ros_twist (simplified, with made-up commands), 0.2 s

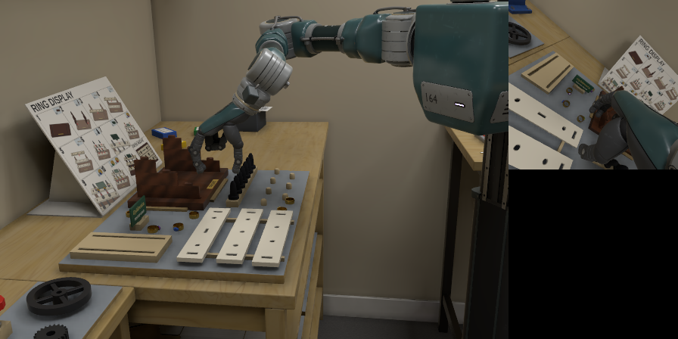R 464 -241 140, 2 -3 -100, 85 -52 3, 58, tips 15 11 124, 24 84 126, 6 83 125, -10 40 66, -21 39 60. Base. Camera 782 802 478, -34 -89 -30, -93 37 -4

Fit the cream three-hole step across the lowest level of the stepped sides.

twist: {linear: {x: -0.015, y: 0.216, z: -0.087}, angular: {x: -0.01, y: -0.02, z: -0.01}}
gripper: {position: 0.058}
thumb: {thumb_x: 0.000, thumb_y: 0.000, thumb_z: 0.000}
index: {index_x: 0.000, index_y: 0.000, index_z: 0.000}
middle: {middle_x: 0.000, middle_y: 0.000, middle_z: 0.000}
ring: {ring_x: 0.000, ring_y: 0.000, ring_z: 0.000}
little: {little_x: 0.000, little_y: 0.000, little_z: 0.000}
cmd_vel: {linear: {x: 0.000, y: 0.000}, angular: {z: 0.00}}
